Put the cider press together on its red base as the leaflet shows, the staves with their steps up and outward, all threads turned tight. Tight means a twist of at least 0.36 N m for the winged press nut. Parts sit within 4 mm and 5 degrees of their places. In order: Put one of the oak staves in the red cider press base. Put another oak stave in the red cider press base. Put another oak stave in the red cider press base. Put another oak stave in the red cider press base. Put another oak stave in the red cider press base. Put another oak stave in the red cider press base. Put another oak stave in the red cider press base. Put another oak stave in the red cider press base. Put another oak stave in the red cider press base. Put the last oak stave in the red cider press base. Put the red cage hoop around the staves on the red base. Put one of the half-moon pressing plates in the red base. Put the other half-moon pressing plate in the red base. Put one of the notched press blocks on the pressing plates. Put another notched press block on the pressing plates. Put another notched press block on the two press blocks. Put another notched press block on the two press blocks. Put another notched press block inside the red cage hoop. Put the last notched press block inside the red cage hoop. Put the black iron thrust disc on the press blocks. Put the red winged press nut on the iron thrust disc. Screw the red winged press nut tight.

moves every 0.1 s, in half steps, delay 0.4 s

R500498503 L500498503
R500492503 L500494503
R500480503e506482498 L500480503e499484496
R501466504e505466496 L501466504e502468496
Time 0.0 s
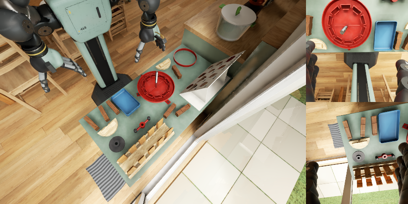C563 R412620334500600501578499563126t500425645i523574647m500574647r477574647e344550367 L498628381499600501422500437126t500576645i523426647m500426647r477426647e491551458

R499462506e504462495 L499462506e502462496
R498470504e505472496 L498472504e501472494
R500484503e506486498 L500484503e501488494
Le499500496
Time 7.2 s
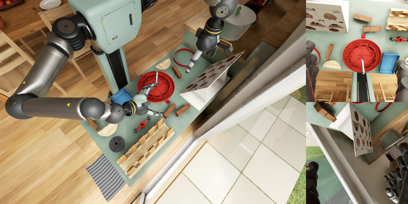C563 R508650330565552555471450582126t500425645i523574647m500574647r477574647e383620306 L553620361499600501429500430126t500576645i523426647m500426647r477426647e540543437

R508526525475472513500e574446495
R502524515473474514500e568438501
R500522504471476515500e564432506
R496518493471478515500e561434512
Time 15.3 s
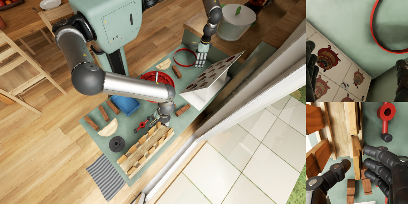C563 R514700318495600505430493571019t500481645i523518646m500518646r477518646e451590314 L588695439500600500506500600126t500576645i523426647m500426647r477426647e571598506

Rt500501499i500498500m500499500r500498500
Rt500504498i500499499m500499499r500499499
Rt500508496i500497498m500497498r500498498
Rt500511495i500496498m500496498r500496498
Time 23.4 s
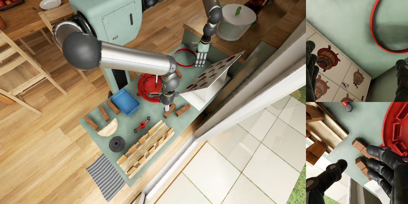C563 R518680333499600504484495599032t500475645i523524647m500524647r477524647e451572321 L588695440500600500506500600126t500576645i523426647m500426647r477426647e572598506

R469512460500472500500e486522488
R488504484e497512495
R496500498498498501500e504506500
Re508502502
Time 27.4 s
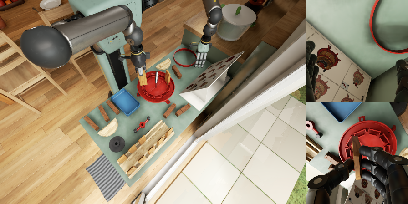C563 R485655377506600502490499599007t500488645i523512647m500513646r477512646e437563320 L588695440500600500506500600126t500576645i523426647m500426647r477426647e572598506

R586568547506534494500
R588576534505530492500
R570572523504524495500
R540562513502514496500
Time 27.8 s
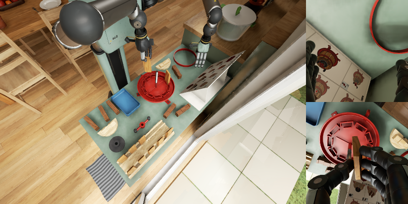C563 R494657401511599501522497598007t500488645i523512647m500513646r477512646e458560336 L588695440500600500506500600126t500576645i523426647m500426647r477426647e572598506

R516544504
R503520501
hold
R497498499
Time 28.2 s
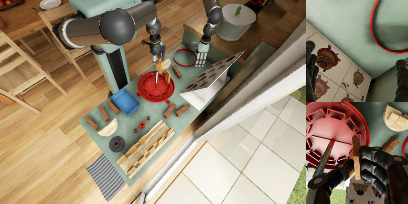C563 R512672409513599501543493590007t500488645i523512647m500513646r477512646e475571347 L588696440500600500506500600126t500576645i523426647m500426647r477426647e572598506

hold
R499500498
R501504497
R502506496501500502500
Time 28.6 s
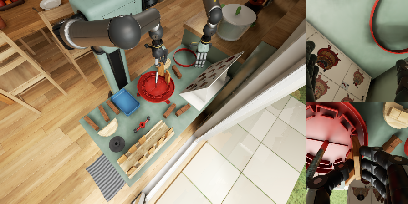C563 R514678410515599501545492589007t500488645i523512647m500513646r477512646e478575348 L587695440500600500506500600126t500576645i523426647m500426647r477426647e572598506

R502506496
R502508496501500502500
R499510498
R497508502
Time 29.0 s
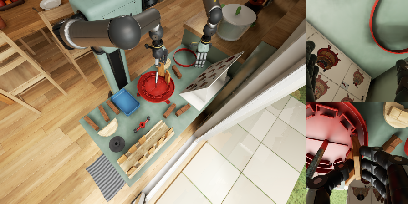C563 R515679410515599501545492589007t500488645i523512647m500513646r477512646e478575348 L588695440500600500506500600126t500576645i523426647m500426647r477426647e572598506

R495506503500498500500
R494504501
R496504500502500503500
R499502498503500505500e499500498
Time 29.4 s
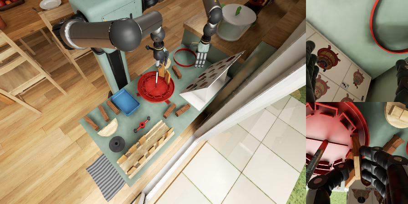C563 R516681409513599502545492589007t500488645i523512647m500513646r477512646e479577347 L588695440500600500506500600126t500576645i523426647m500426647r477426647e572598506

R502500496503500505500i500494498m500496499r500496499
R504500495503500505500
R505500497503500505500
R505500497503500505500
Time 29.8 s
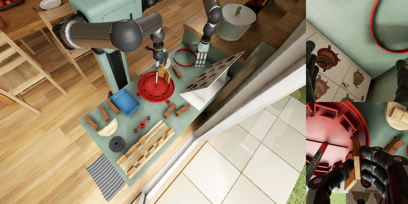C563 R515682410512599503545492589007t500488645i523512647m500513646r477512646e479578347 L588695440500600500506500600126t500576645i523426647m500426647r477426647e572598506

R502502496503500505500
R502504496503500505500
R505506497503500505500
R503508498502500503500
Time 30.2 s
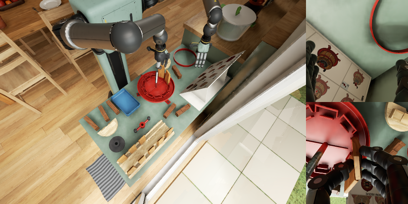C563 R517683409508600505545492589007t500488645i523512647m500513647r477513647e479578347 L588695440500600500506500600126t500576645i523426647m500426647r477426647e572598506

R501508497501500502500
R499508498
R497508499
R497510499
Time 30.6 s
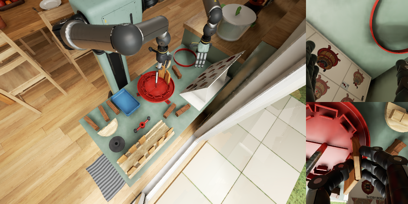C563 R518684408504600507545492589007t500488645i523512647m500513647r477513647e479580346 L588695440500600500506500600126t500576645i523426647m500426647r477426647e572598506

R497510499
R497506499
R497498499
hold
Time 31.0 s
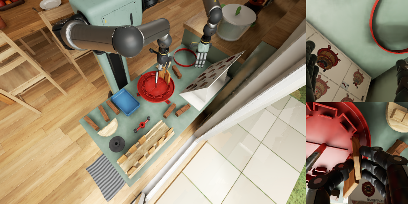C563 R519686408503600508545492589007t500488645i523512647m500513647r477513647e480582346 L588695440500600500506500600126t500576645i523426647m500426647r477426647e572598506

hold
hold
hold
hold
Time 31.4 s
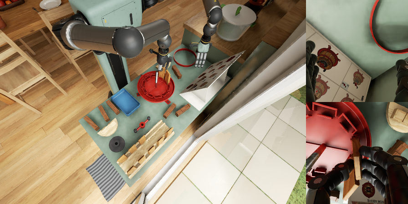C563 R519687408503600508545492589007t500488645i523512647m500513647r477513647e480582346 L588695440500600500506500600126t500576645i523426647m500426647r477426647e572598506

Rt500506498i500496498r500496499
R497496499t500502499i500498499m500499499r500499499
Rt500499500i500501500m500501500r500501500
hold
Rt500499500i500501500m500501500r500501500
R497496502i500501500m500501500r500501500
R497478502t500497500i500503500m500503500r500503500
R498456497t500493500i500506500m500506500r500506500
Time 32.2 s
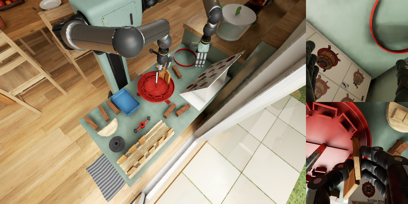C563 R519687408503600508545492589009t500487645i523513647m500514647r477514647e480582346 L588695440500600500506500600126t500576645i523426647m500426647r477426647e572598506

R508436474500494500500t500490500i500509500m500509500r500509500
R518428448498488501500t500490500m500508500r500508500
R521448418498478501500m500504500r500504500
R516478395500470500500e459476462
R504494381500468500500e453482456
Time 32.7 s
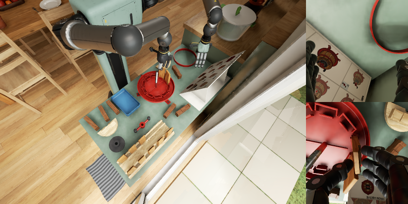C563 R519682408503600508545492589015t500484645i523516647m500517647r477517647e479580345 L588695440500600500506500600126t500576645i523426647m500426647r477426647e572598506

R487498380497466499500e450486455
R471502385497464499500e447490455
R463506387497464499500e444490457
R457508388497464499500e443492459
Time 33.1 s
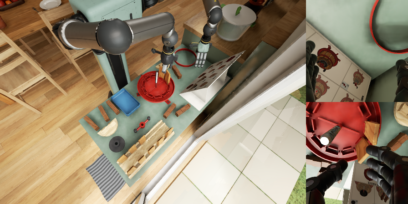C563 R523672388501600508528492596031t500475645i523523647m500524647r477524647e467571336 L588695440500600500506500600126t500576645i523426647m500426647r477426647e572598506

R452510389498464501500e442494462
R450510393500466500500e443496467
R450510393497466499500e446496472
R451510394497464499500
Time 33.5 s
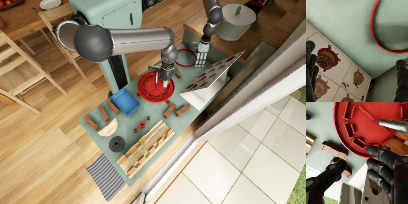C563 R519672365500600507505493600032t500474645i523524647m500524647r477524647e458569328 L588695440500600500506500600126t500576645i523426647m500426647r477426647e572598506

R449508391498464501500e449520465
R449510391498466501500e447540457
R449512391500466500500e450546460
R448510389500464500500e458534472
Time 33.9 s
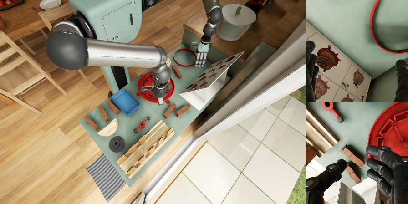C563 R509675341498600507478493597032t500474645i523524647m500524647r477524647e444568320 L588695440500600500506500600126t500576645i523426647m500426647r477426647e572598506

R448512394498464501500e468526482
R453528405498468501500e478532483
R460544417498472501500e491536485
R474550448498482501500e502538487
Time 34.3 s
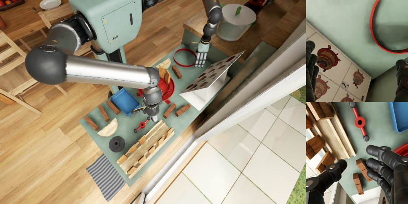C563 R498677317497600506454493588032t500474645i523524647m500524647r477524647e431574311 L588695440500600500506500600126t500576645i523426647m500426647r477426647e572598506

R489544478e504542488
R497526495499498498500
hold
hold
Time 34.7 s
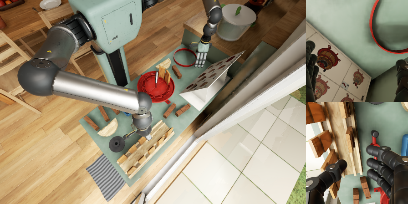C563 R488685294495600505432493573032t500474645i523524647m500524647r477524647e425583306 L587695440500600500506500600126t500576645i523426647m500426647r477426647e571598506

hold
R499516503500498500500t500503500i500497500m500498500r500498500
R499536503t500506500i500494500m500495500r500494500
R498544501m500495500e513534495
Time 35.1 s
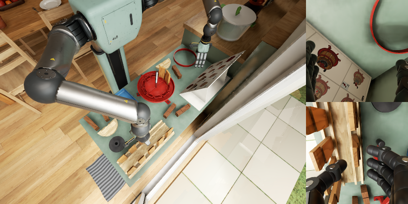C563 R487690292495600505431493572032t500474645i523524647m500524647r477524647e425586305 L588695440500600500506500600126t500576645i523426647m500426647r477426647e571598506

R498538501t500506500i500494500m500495500r500494500e508540493
R498522501t500506500i500494500m500495500r500494500e504528495
Rt500506500i500494500m500495500r500494500
Rt500506500i500494500m500495500r500494500
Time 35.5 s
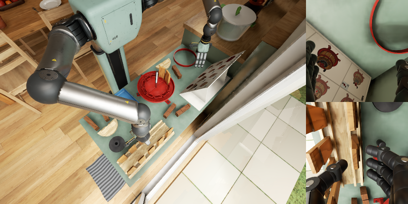C563 R487694293495600505430493571028t500476645i523521647m500522647r477522647e426588305 L588695440500600500506500600126t500576645i523426647m500426647r477426647e572598506

Rt500506500i500494500m500494500r500494500
Rt500506500i500494500m500494500r500494500
Rt500501499i500499499m500494499r500499499
Rt500504498i500497498m500499499r500497498
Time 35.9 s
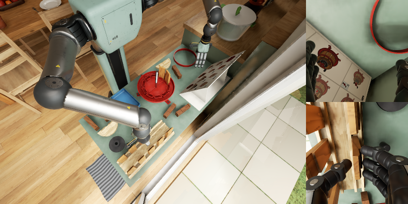C563 R488699293495600505430493571015t500483645i523514647m500516647r477514647e426594304 L588695439500600500506500600126t500576645i523426647m500426647r477426647e572597506

Rt500508497i500496498m500498499r500496498
Rt500511495i500494498m500497498r500495498
Rt500512495m500496498r500494498
R497494502
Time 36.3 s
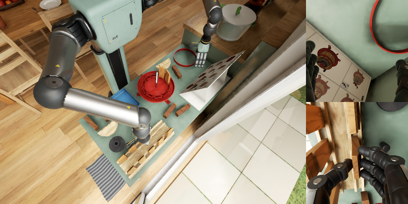C563 R488699293495600505430493571008t500485646i523511648m500511647r477511648e426594304 L588695440500600500506500600126t500576645i523426647m500426647r477426647e572598506

R497474502t500510496
R498452508i500493498
R496442544499506498500
R495446585501512497500
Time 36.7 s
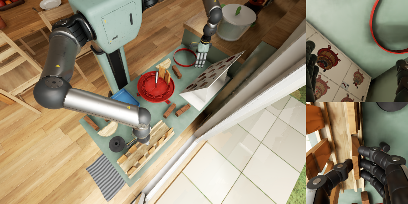C563 R488699293495600505430493571007t500487645i523511647m500511647r477511647e426594304 L588695440500600500506500600126t500576645i523426647m500426647r477426647e572598506

R496456610501516497500
R495468620501518497500
R494476622502520496500e499490503
R495476624502520496500e510486506
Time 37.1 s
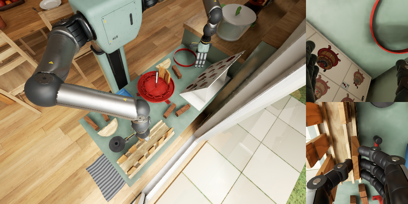C563 R487690299496600505432494573007t500487645i523510647m500511647r477511647e423590304 L588695439500600500506500600126t500576645i523426647m500426647r477426647e572598506

R496474626502518496500e519490505
R495474624504518495500e531492509
R496476626505518497500e541486510
R495476624505518497500e551482516
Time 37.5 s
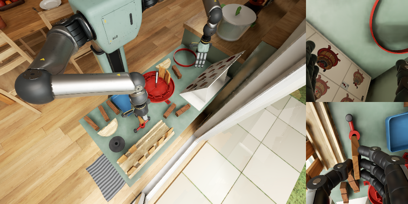C563 R486682329500600505445496583007t500487645i523510647m500511647r477511647e420586305 L588695440500600500506500600126t500576645i523426647m500426647r477426647e572598506

R494476627505520497500
R498476625502520496500
R505480625502518496500
R512482626505518497500
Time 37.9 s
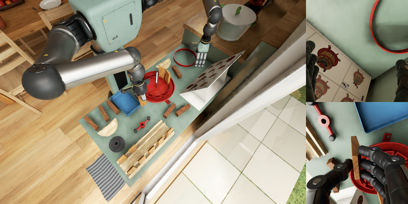C563 R486678353503600506455496589007t500487645i523510647m500511647r477511647e425583306 L587695440500600500506500600126t500576645i523426647m500426647r477426647e572598506

R524488623505520497500e604486566
R537494617505520497500e604488577
R554504610505518497500e598500582
R562514591505514497500e582514575
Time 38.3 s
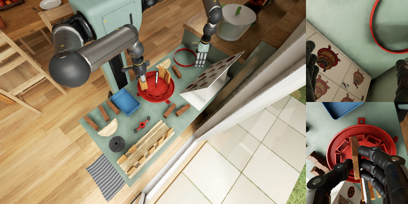C563 R486673380507600507468496595007t500487645i523510647m500511647r477511647e443579314 L588695440500600500506500600126t500576645i523426647m500426647r477426647e572598506

R544528558502510496500
R520536525
R503524505
R499508498502500499500
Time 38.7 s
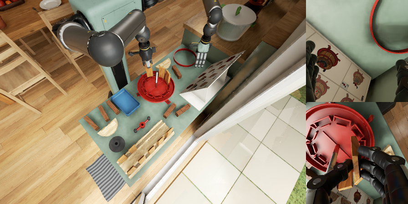C563 R496673405509599508481494598007t500487645i523510647m500511647r477511647e466576331 L588696440500600500506500600126t500576645i523426647m500426647r477426647e572598506

hold
hold
hold
R499502498503500501500
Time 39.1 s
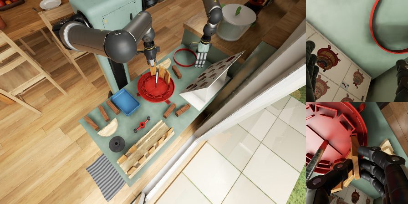C563 R501679410511599508485493599007t500487645i523510647m500511647r477511647e475581339 L588695440500600500506500600126t500576645i523426647m500426647r477426647e572598506

R502504496504498502500
R502506496
R500508500
R498510501500500500500
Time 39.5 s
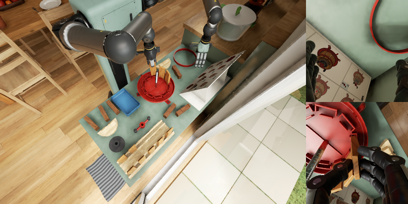C563 R501679410511599509484493599007t500487645i523510647m500511647r477511647e475581338 L588695440500600500506500600126t500576645i523426647m500426647r477426647e572598506

R496508500
R495504499501500502500
R496502500499500503500
R500502500499500505500
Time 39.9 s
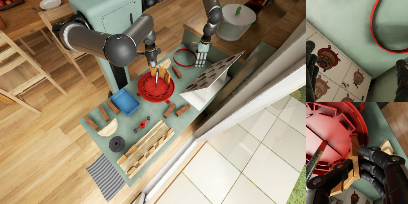C563 R502681410509599511484491598007t500487645i523510647m500511647r477511647e475584337 L588695440500600500506500600126t500576645i523426647m500426647r477426647e572598506

R503502501500500507500
R505500501500500507500
R504500502499500505500
R505502501499500505500
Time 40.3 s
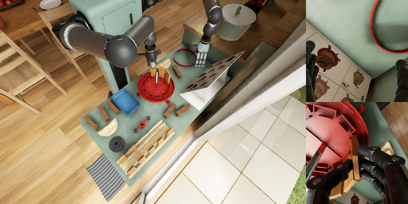C563 R502682410507599510484491598007t500487645i523510647m500511647r477511647e475584337 L588695440500600500506500600126t500576645i523426647m500426647r477426647e572598506

R504504500499500505500
R505506501499500505500
R504506502499500505500
R503506501500500504500
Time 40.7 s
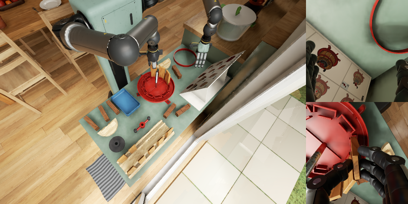C563 R503683410502599510484491598007t500487645i523510648m500511647r477511647e477585339 L588695440500600500506500600126t500576645i523426647m500426647r477426647e572598506

R500508500
R500510500
R498510501
R497510499
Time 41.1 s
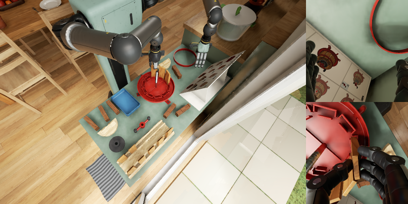C563 R505684410498600509485491598007t500487645i523510648m500511647r477511647e478586341 L588695440500600500506500600126t500576645i523426647m500426647r477426647e572598506

R497508499
R497498499i500492496
hold
hold
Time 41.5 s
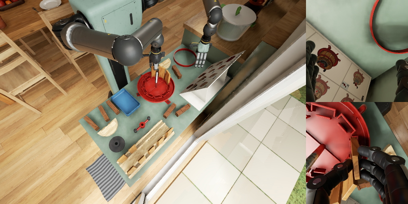C563 R505687411497600509485490598007t500487645i523510647m500511646r477511647e479587341 L588695440500600500506500600126t500576645i523426647m500426647r477426647e572598506

hold
hold
hold
R496498500t500508497i500494497r500495498
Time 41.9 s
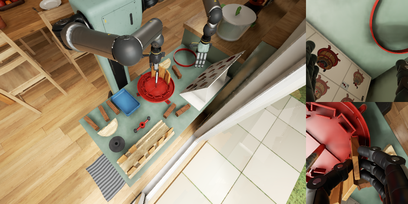C563 R505687410497600509485490598007t500487645i523510647m500511646r477511647e479588341 L588696440500600500506500600126t500576645i523426647m500426647r477426647e572598506

Rt500503499i500497499m500498499r500498499
Rt500499500i500499500m500501500r500501500
Ri500501500
Rt500499500m500501500r500501500
R497494499i500501500m500501500r500501500
R497474499t500498500i500502500m500502500r500502500
R497450499t500494500i500507500m500506500r500506500
R496418498t500491499i500509499m500509500r500509499
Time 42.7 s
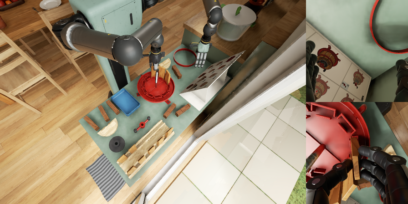C563 R505687411497600509485490598010t500485645i523512647m500512647r477512647e479587341 L588695440500600500506500600126t500576645i523426647m500426647r477426647e572598506

R492396486498498501500t500491499i500510499m500510500r500510499e465430493
R484404454498494501500m500506500e438412479
R478428420500488500500t500497500m500503500e421430457
R472458395500486500500
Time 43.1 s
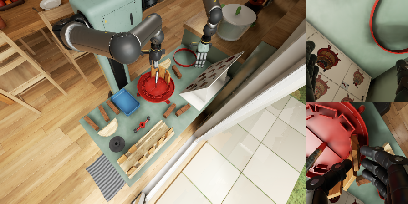C563 R505679410497600509485490598017t500482645i523516647m500516647r477516647e478584341 L588695440500600500506500600126t500576645i523426647m500426647r477426647e572598506

R470486383500484500500
R468498380498484501500
R468500380497484499500
R469502381497484499500e417500454
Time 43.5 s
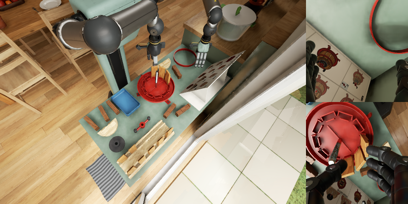C563 R501660395497600508478491597031t500475645i523524646m500523647r477524646e460567331 L587695440500600500506500600126t500576645i523426647m500426647r477426647e572597506

R468504380497484499500e418498465
R469510381497484499500e425488480
R469516381498484501500e434492483
R469522381498484501500e444508480
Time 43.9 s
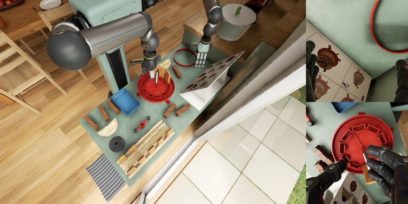C563 R496660371497600508467491594031t500475645i523524646m500524647r477524646e446568320 L588695440500600500506500600126t500576645i523426647m500426647r477426647e572598506

R469528386497484499500e452520478
R469536386497484499500e457524479
R468540388497484499500e466526483
R471544389497484499500e473534481
